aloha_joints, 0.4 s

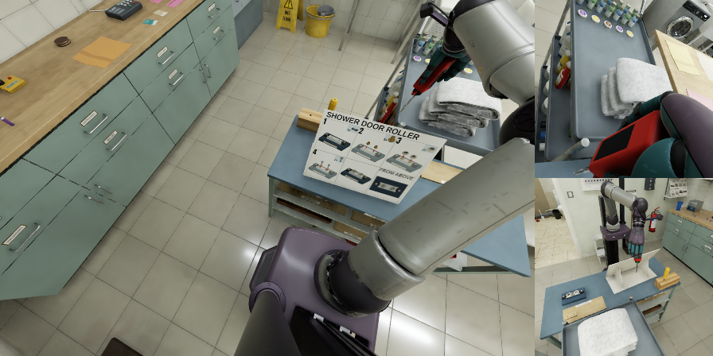R joints 22 39 36 62 131 -59 -129, 718 -75 1164, 0 0 -100, 84 -54 0, 36, tips 15 22 124, 20 73 125, 4 73 126, -13 70 121, -28 69 110. Torso joints 716. Base. Camera 1 177 1581, 40 17 -90, 39 -92 0
[0.381, 0.686, 0.620, 1.075, 2.278, -1.024, -2.257, 0.38, 0.015, 0.022, 0.124, 0.020, 0.073, 0.125, 0.004, 0.073, 0.126, -0.013, 0.070, 0.121, -0.028, 0.069, 0.110, 0.716, 0.000, 0.000, 0.000]

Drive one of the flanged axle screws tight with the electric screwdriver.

[0.530, 0.667, 0.553, 1.124, 2.313, -0.977, -2.238, 0.22, 0.015, 0.049, 0.116, 0.020, 0.056, 0.121, 0.004, 0.063, 0.122, -0.012, 0.066, 0.120, -0.028, 0.069, 0.110, 0.716, 0.000, 0.000, 0.000]
